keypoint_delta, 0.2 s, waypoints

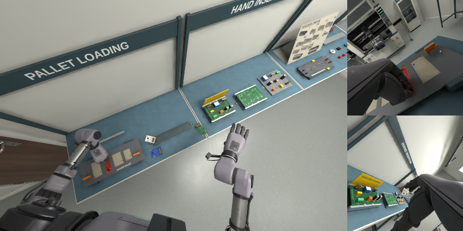R 302 647 140, 43 80 41, 28 -56 78, 96, tips 15 -12 123, 26 105 124, 5 106 125, -16 106 122, -40 102 103. L -455 871 38, -2 100 -4, -45 3 89, 7, tips 15 -34 124, 21 -56 126, 5 -57 124, -12 -43 56, -28 -41 51. Base. Camera 913, 0 93 36, 100 0 0

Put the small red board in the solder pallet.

R500500500 L499495499503501493497501506t506472488i498519491m500509496r500500500l500500500
